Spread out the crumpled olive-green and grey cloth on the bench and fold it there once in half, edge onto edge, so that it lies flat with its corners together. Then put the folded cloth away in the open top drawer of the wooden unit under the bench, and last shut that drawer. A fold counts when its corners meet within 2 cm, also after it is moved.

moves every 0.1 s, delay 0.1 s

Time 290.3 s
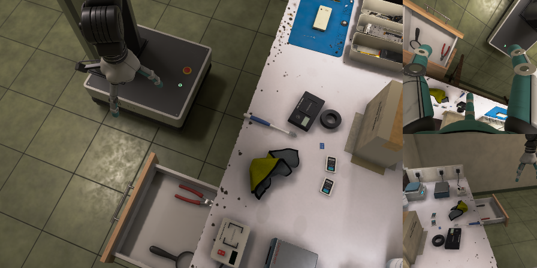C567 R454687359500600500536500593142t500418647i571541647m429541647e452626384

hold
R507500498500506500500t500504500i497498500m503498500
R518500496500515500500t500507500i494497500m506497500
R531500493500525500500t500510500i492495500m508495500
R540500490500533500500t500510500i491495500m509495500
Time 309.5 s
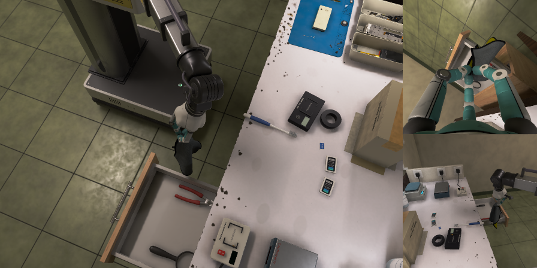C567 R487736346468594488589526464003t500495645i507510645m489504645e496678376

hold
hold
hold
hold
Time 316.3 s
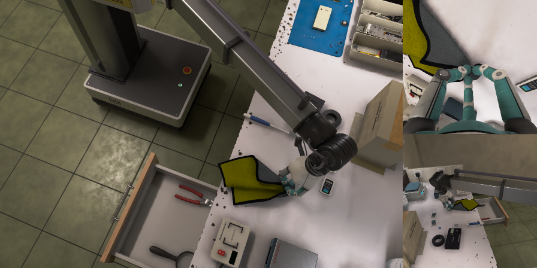C567 R569737304476597491591519464003t500494645i507509645m489502644e569678330

Rt500468502i529512503m475520503
Rt500468502i531515503m473523504
Rt500485500i521510500m477519501
Rt500496500i506503500m483515500
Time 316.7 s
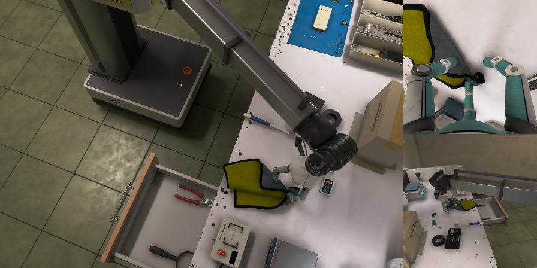C567 R569737304477597491591519464067t500457647i536520646m465519645e569678330

Rm488511500
R499498500499500505500i500501501
R500494499497500511500m499502501
R502488500494500517500i500501501m503499501
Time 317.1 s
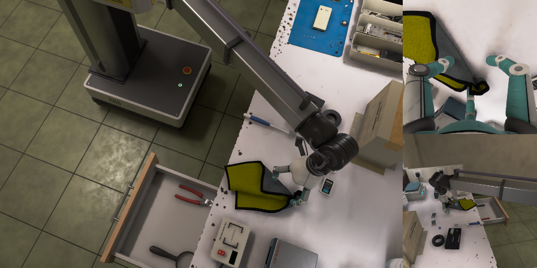C567 R569737304473596491591522464077t500459647i538521646m454529646e570678330

R502481500492500522500i499500500m507495501
R498477499491502522500i498499500m509493501
R491476497489505519500t500501500i499499500m499498500
R476481494486512512500t500504500i497498500m500499500
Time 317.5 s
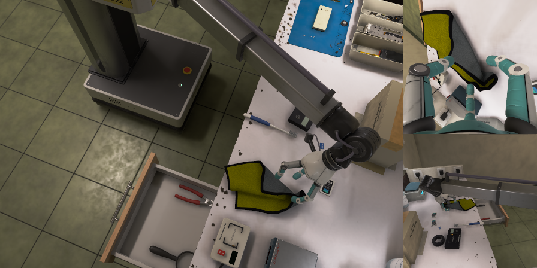C567 R568729304448583481581541458071t500459647i537521647m460524647e583678334

R461487490483519504500t500508500i494497500m502498500
R449496486482523497500t500510500i492495500m506496500
R446502484482524492500t500511500i490494500m509494500
R447508484484524488500t500505500i490494500m510494500
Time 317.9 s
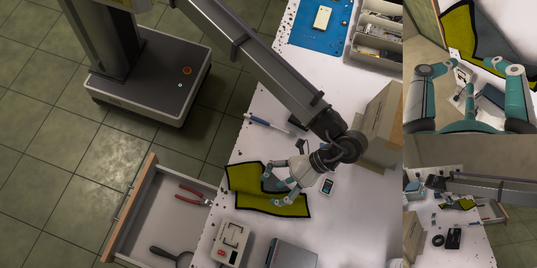C567 R549725298440577478562528427055t500470647i529517647m464521647e571678332

R448513483486524484500t500506500i495497500m510494500
R456513485490521485500i495497500m510494500
R467510489493516488500t500502499i497498499m502499499
R482505494496509493500t500509497i487493495m510494496
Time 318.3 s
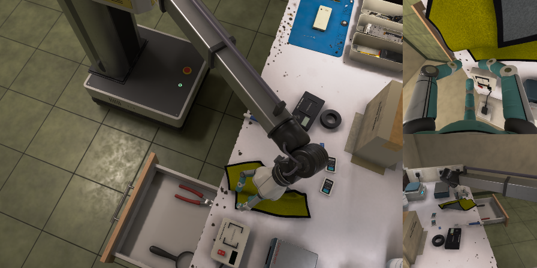C567 R533730293449584482543507410038t500475647i523513647m474515647e553678326

Rt500501500i499500500m502499500
R499500499t500499501m502499501
hold
R500500500m501499501
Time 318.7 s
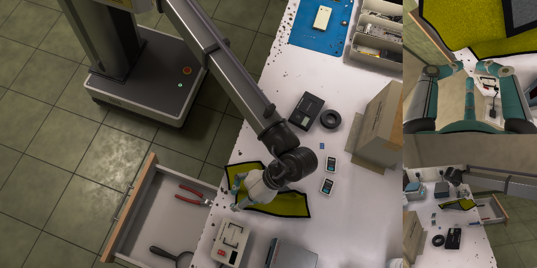C567 R530731291452586483538503408033t500477646i520512646m477513646e547678324

R502501499499502499500t500499500
R505503496496508496500i501500500
R507506494495513493500
R506509494497513489500
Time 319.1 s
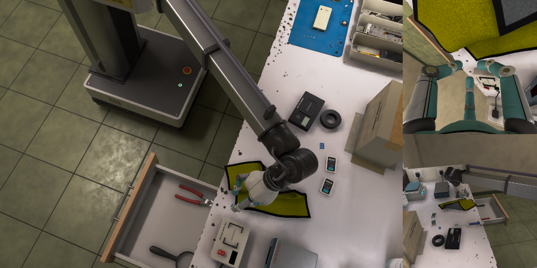C567 R531731291454587483532498405034t500475647i521512647m478512647e547678323

R504512496500509486500
R500512498503504485500
R499511499505501485500
R498509499506500484500
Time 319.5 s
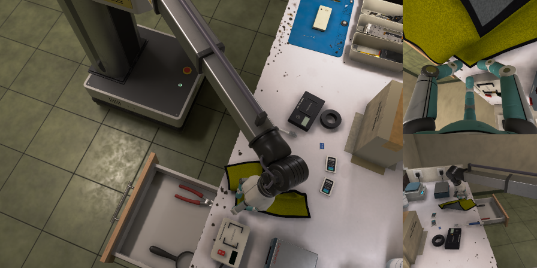C567 R533736289469594489520495402034t500475647i521512647m478512647e541678319

R499508500506500484500
R498506500505500484500
R499504500505500486500
R498502499504500489500
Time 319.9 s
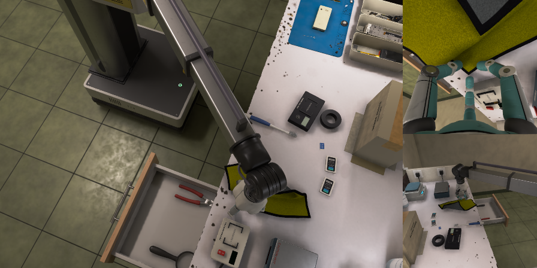C567 R533739289491599496520498402033t500476646i520512646m478512647e530678315

R500501499503500492500
Ri503500502
Rt500499501
R501500500
